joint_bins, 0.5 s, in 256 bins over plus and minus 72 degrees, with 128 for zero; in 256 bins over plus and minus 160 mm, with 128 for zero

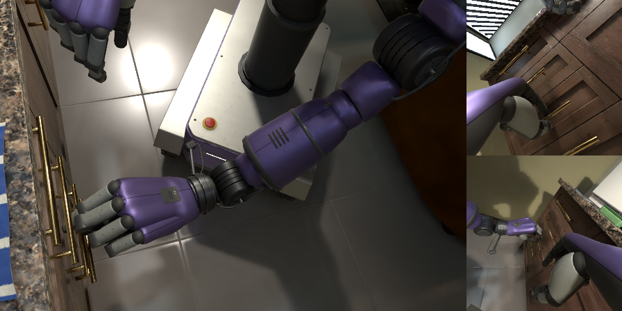R joints -16 34 -15 145 5 -81 36, 446 -339 684, 0 0 -100, 100 0 0, 43, tips 27 34 217, 26 130 219, 11 76 130, -17 70 115, -38 68 104. L joints 30 -11 -52 32 6 39 9, 761 -276 516, 56 -64 -52, -34 40 -85, 0, tips 26 -63 218, 32 -101 220, 7 -76 130, -17 -70 116, -37 -68 105. Torso joints 416. Camera 915 -58 1373, -45 4 -89, -29 94 19

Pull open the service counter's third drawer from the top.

128 128 128 128 128 128 128 66 128 128 128 128 128 128 128 128 128 128 128 128 128 128 128 127 129 128 130 128 127 128 0 128 130 128 129 133 128 128 128 128 128 128 128 128 128 128 128
